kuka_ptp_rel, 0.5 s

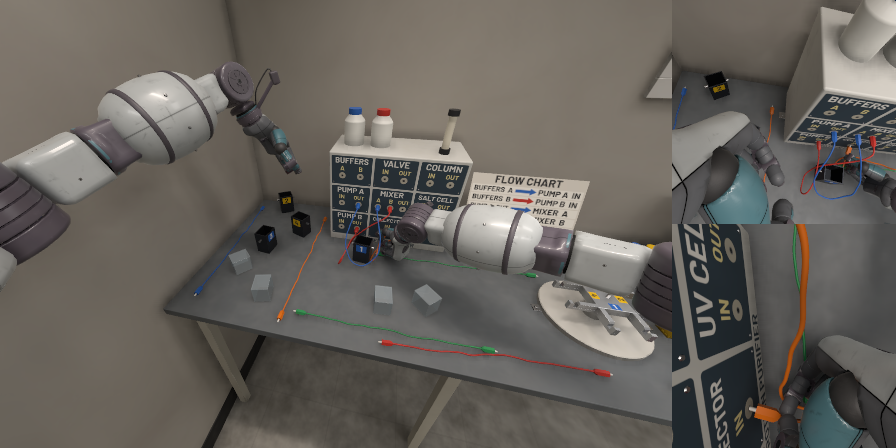R joints 100 46 -90 90 61 -50 -164, 905 -210 852, 80 47 -38, -23 -34 -91, 0, tips 24 49 134, 28 67 136, 9 55 80. L joints 116 29 -74 66 100 -84 55, 868 56 1136, -50 -53 -69, -82 2 58, 7, tips 24 -39 133, 26 -78 135, 9 -54 93. Torso joints 442. Base. Camera 222 -5 1414, 81 -6 -58, -7 -100 0

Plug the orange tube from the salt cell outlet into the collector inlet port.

R: PTP_REL {A1 0.19, A2 1.39, A3 0.21, A4 0.82, A5 0.72, A6 -0.06, A7 -0.90}
R: SET_thumb({thumb_x 0.6, thumb_y 1.0, thumb_z -0.3})
R: SET_index({index_x 0.1, index_y -1.0, index_z -0.7})
R: SET_middle({middle_x 0.0, middle_y -0.6, middle_z 4.1})
L: PTP_REL {A1 -0.02, A2 -0.06, A3 -0.01, A4 -0.16, A5 0.01, A6 -0.01, A7 -0.09}
L: GRIP(7.0)
